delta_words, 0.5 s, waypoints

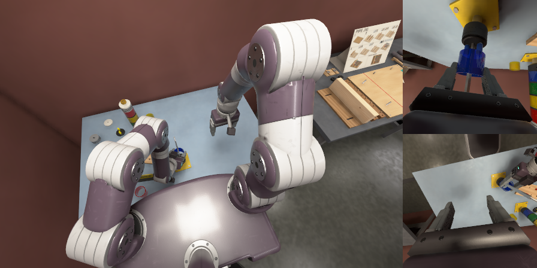R 87 608 368, 0 100 0, -95 0 -30, 76. L -123 855 368, 19 65 74, -97 0 25, 57. Base. Camera 1000, 0 87 49, 100 0 0

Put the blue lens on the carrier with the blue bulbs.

R right 0 tipaway 0 L down 30 near 3 tipaway 0 close 10 B500500500
